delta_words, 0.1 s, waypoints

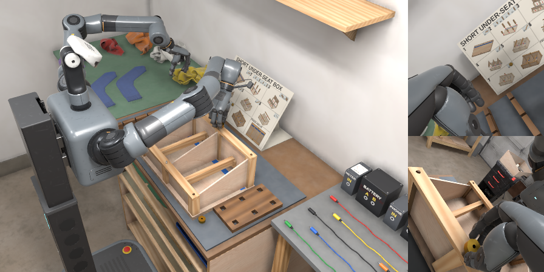R 76 980 1313, 0 100 -1, -52 -1 -85, 21, tips 17 26 124, 25 64 124, 6 63 124, -13 40 66. L -95 921 1648, 1 100 0, -83 0 -55, 54, tips 17 13 122, 24 -58 126, 6 -57 124, -12 -33 68. Base. Camera 1196, 0 62 78, 100 -1 0

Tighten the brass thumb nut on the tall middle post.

R right 1 cw 12 close 16t501513497i500495498m500494498r500500496 L right 1 close 1t500499500i500500500m500500500r500499500 B500500500
